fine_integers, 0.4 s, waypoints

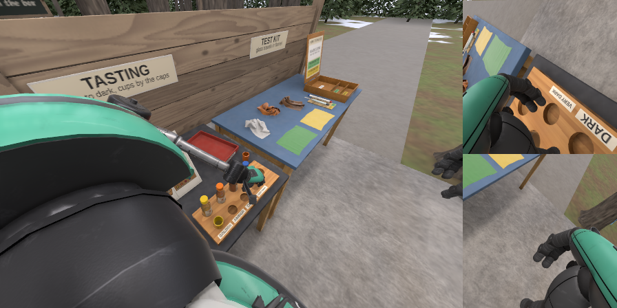R 519 -135 422, 0 0 -100, 99 14 0, 50, tips 15 14 124, 24 79 125, 6 79 126, -10 40 66, -21 39 59. L 392 264 110, 7 19 -98, -95 30 -1, 56, tips 15 -11 124, 24 -82 125, 7 -82 125, -10 -40 66, -21 -39 59. Base. Head 45 45. Camera 58 57 697, 50 50 -71, 71 -71 0
51949,-13470,42173,-20597,-23698,-21,5042,1542,1367,12448,2364,7914,12537,611,7904,12568,-1012,3997,6587,-2115,3947,5902,39236,26391,10988,-17523,23967,1690,5619,1499,-1097,12438,2393,-8237,12505,665,-8195,12531,-1013,-4000,6592,-2142,-3914,5932,0,0,0,7831,7852

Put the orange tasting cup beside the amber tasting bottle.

51955,-13481,42161,-20589,-23695,-23,5034,1549,1375,12450,2360,7987,12532,607,7896,12567,-1019,3988,6585,-2154,3960,5847,55020,29467,11170,-20463,21396,2270,5684,1512,-1059,12437,2389,-8241,12502,669,-8200,12534,-1019,-3999,6604,-2116,-3916,5904,-1,18,-1,7829,7851
